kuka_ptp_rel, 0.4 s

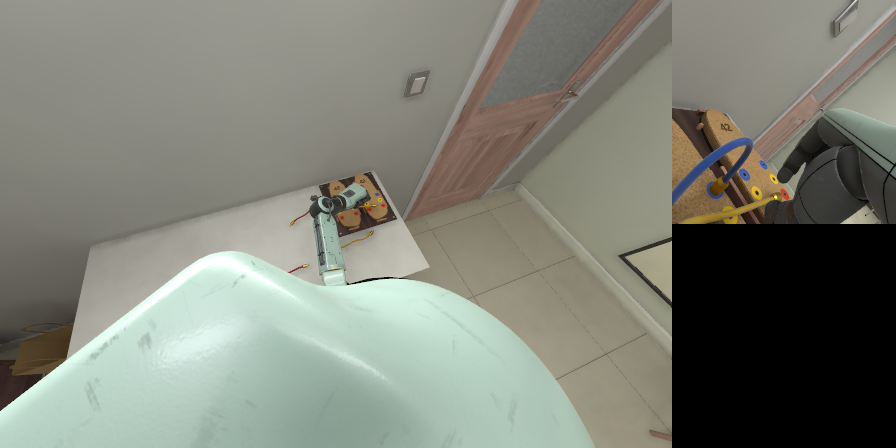R joints -53 13 80 -58 -67 64, 575 359 914, 42 -15 -90, 91 -1 42, 11, tips 19 35 149, 21 78 150, 8 52 89, -14 48 80. Torso joints 758. Base. Head 43 60. Camera 79 45 1721, 37 34 -87, 68 -74 0

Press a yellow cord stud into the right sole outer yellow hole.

PTP_REL {A1 3.20, A2 -1.39, A3 0.74, A4 1.24, A5 9.70, A6 -24.93}
GRIP(11.2)
